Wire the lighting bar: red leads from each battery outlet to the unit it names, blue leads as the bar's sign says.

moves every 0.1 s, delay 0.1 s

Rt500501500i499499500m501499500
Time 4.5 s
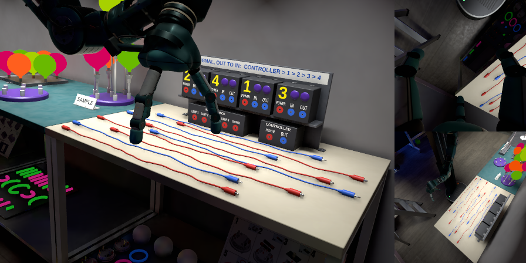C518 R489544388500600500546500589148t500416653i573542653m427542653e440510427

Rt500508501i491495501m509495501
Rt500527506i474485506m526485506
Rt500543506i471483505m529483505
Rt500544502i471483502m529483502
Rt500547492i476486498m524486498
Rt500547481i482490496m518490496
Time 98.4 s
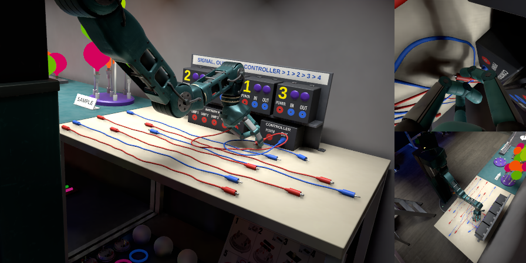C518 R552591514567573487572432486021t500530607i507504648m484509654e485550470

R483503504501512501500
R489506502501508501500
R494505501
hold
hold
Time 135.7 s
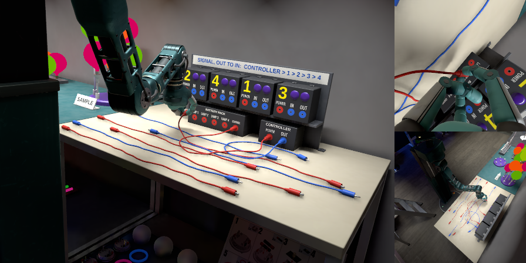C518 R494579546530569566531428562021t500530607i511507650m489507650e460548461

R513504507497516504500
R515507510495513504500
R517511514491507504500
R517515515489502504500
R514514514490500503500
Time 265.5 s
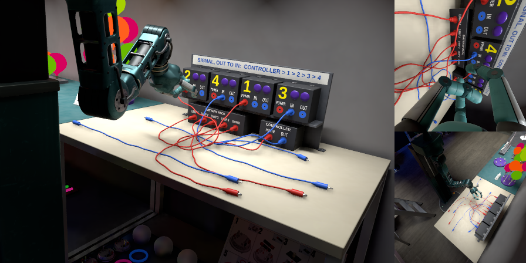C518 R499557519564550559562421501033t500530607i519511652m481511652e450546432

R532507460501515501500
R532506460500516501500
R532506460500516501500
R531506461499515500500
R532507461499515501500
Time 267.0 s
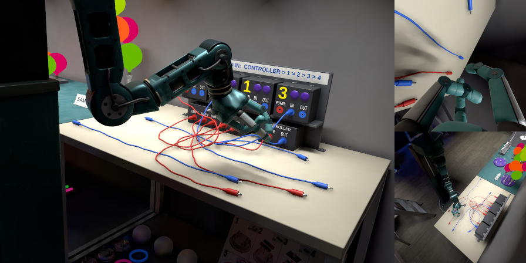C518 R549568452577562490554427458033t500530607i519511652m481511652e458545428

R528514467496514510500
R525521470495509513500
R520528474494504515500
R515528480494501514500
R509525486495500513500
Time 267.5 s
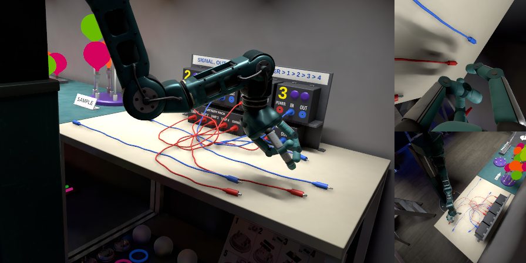C518 R561580437559577474564436456033t500530607i519511652m481511652e476541430

R505519492497499510500
R503513495498499507500
R501506498499500504500
hold
R500500500
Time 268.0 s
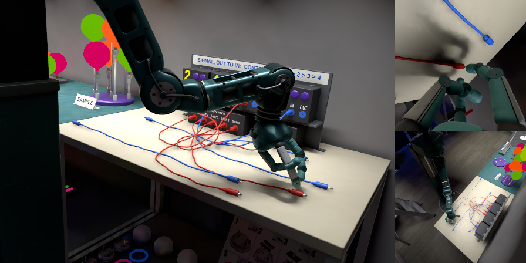C518 R562586434549582471571443459033t500530607i519511652m481511652e482538430

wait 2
R500508500
R500515500
R500516500
R500513501500501500500
R499508501
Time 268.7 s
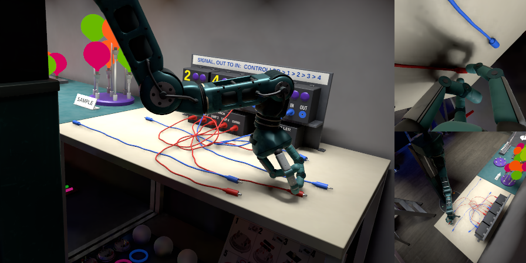C518 R562592434549582471571443459033t500530607i519511652m481511652e482538430

hold
hold
hold
Ri482489494m518490495
Ri477487487m523487487
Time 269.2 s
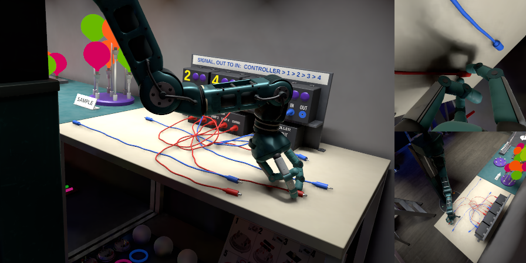C518 R562593434549582471571443458028t500530607i516509651m484509652e481538430

Ri478487486m523487485
Ri477487483m523487483
Ri477487483m523487483
hold
hold
hold
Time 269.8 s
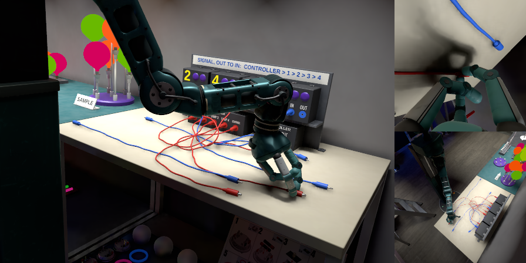C518 R562593434549582471571443458021t500530607i511506650m488507650e481538430

hold
R500484500500500498500
R500467501501500495500
R500460505503500490500
R499463510504499486500
R499470514503494486500
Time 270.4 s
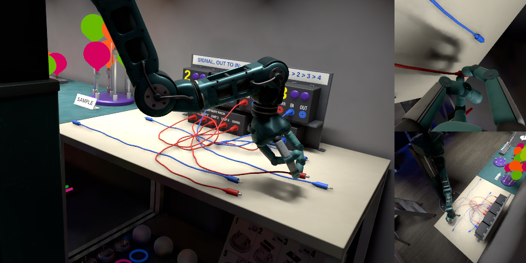C518 R562578436560576474563435456021t500530607i511506650m488507650e476540430

R500478517501488489500
R501482521500484490500
R500483524499483491500
R500484525498483491500
R500485525498483492500
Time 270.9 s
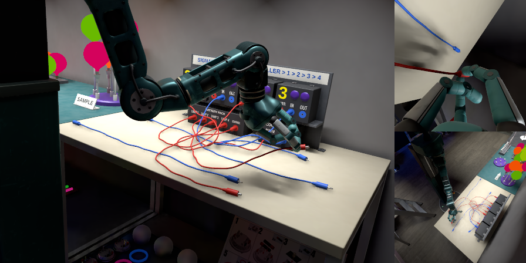C518 R563567448577563493559424473021t500530607i511506650m488507650e470542430

R500486525498483493500
R500488525497483493500
R500489525496482494500
R499489526496482495500
R498490527496482496500
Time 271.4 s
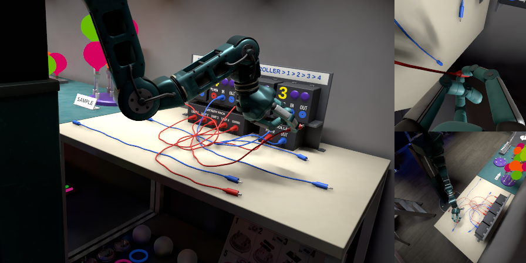C518 R563560462583554515555417497021t500530607i511506650m488507650e469542432

R498491527495482496500
R497493527495482497500
R497494528495482497500
R496495529494482498500
R496496529494483498500
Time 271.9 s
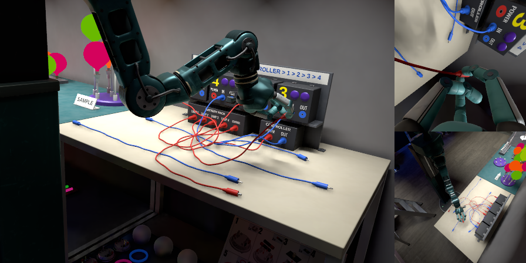C518 R562557478577552537547415523021t500530607i511506650m488507650e472541435

R495497530494483499500
R495498530494482499500
R496498529494482500500
R497499529493483501500
R500501527492483503500
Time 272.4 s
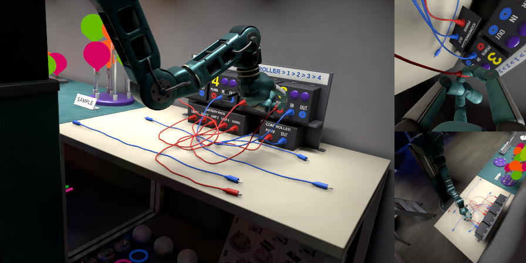C518 R559556494562557553535419546021t500530607i511506650m488507650e478537442

R502505527492484505500
R507510529492490509500
R510513531492497513500
R509511523491501514500
R507507513492501513500
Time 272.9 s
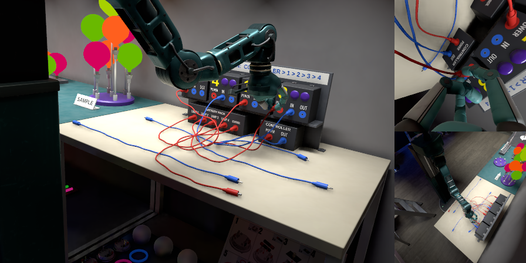C518 R563561509542574552541433562021t500530607i511506650m488507650e493525454

R505504506493501510500
R503502504495501508500
R501501502
hold
hold
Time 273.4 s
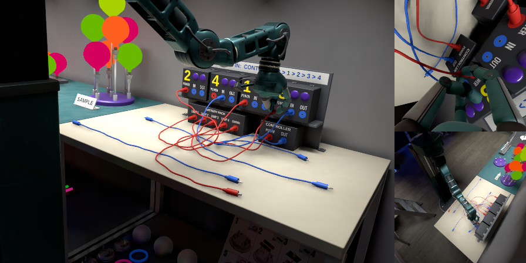C518 R564563511533582546549443566021t500530607i511506650m488507650e499516459

R500500500
hold
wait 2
R502499503498500501500
R504499505497500502500
R504498506
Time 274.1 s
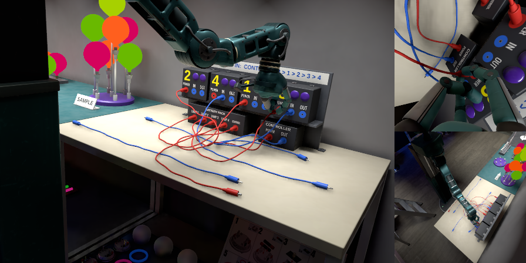C518 R564563511533583545549445567021t500530607i511506650m488507650e501513461

R503500504
R503500503
R502499503
R502499504
R502500504
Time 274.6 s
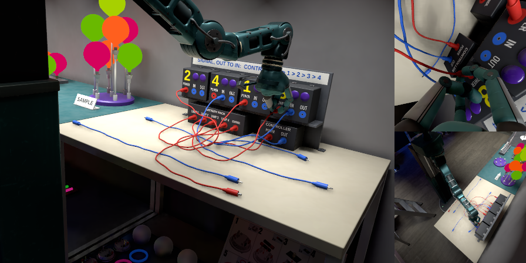C518 R566563513532584544550446568021t500530607i511506650m488507650e503510463

hold
R502500503
hold
hold
R503500504
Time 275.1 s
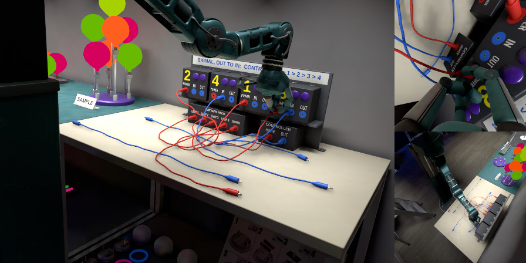C518 R566563513532584543550446568021t500530607i511506650m488507650e503510463

R504500506
R505500508
R506500509
R507500510
R508499511
